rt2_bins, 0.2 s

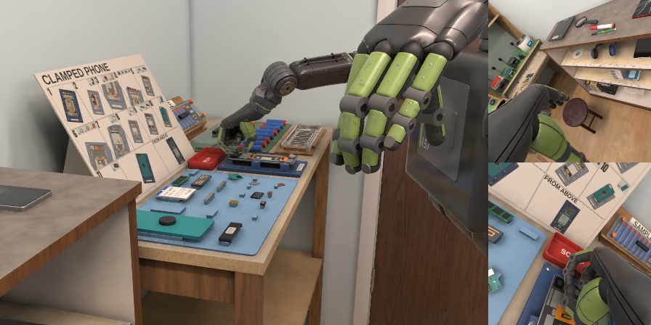R 409 -455 26, 1 2 -100, 92 -40 0, 0, tips 17 40 105, 23 48 106, 7 43 69, -9 40 61, -21 40 55. L 295 369 277, 0 1 -100, -83 -55 -1, 96, tips 15 12 123, 21 -106 124, 4 -106 125, -13 -107 122, -28 -104 102. Base. Camera 439 792 388, -4 -96 -29, -100 4 1

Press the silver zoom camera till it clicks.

0 128 127 135 128 128 128 255 128 128 128 128 129 129 128 128 126 128 128 127 128 128 127 128 128 128 128 128 128 0 128 128 128 128 128 128 128 128 128 128 128 128 128 128 128 128 128 128
